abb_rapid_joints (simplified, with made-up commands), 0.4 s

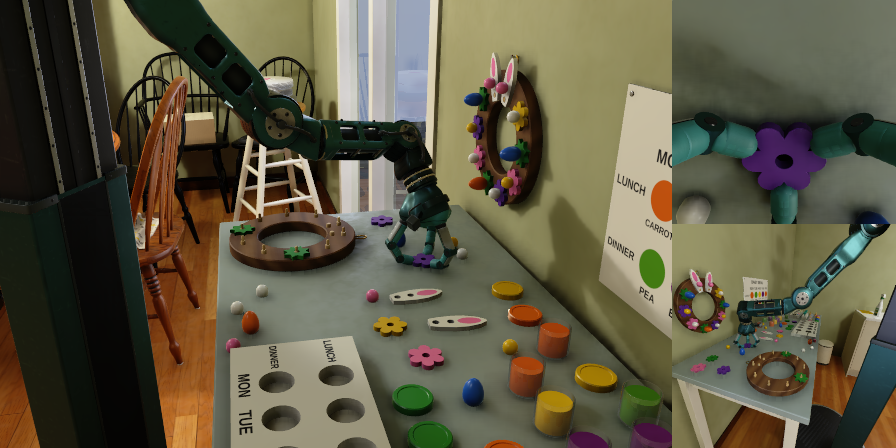R joints -46 32 50 -40 -75 -95, 463 301 -1, 0 0 -100, -87 50 0, 39, tips 0 -28 136, 24 14 136, -24 14 136. Torso joints 788. Base. Camera 710 -783 521, -34 86 -37, 93 36 -2
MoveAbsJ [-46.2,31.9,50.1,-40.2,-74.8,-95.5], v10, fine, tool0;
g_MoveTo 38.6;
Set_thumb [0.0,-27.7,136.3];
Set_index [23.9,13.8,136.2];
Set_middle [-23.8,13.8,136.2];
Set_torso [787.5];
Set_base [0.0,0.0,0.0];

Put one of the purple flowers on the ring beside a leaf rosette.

MoveAbsJ [-47.7,26.3,74.8,-38.7,-89.8,-107.3], v300, fine, tool0;
g_MoveTo 23.7;
Set_thumb [0.0,-23.9,134.5];
Set_index [20.3,12.0,134.7];
Set_middle [-20.3,11.8,134.5];
Set_base [-0.1,0.0,0.0];
